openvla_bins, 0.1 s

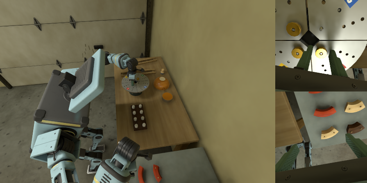R -34 362 676, 1 67 74, 15 74 -66, 110. L -41 -77 1187, 0 67 74, -9 74 -67, 40. Base. Camera 1769, 0 -67 -74

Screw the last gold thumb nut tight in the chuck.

128 128 128 128 128 128 255 127 125 125 128 127 127 92 128 128 128
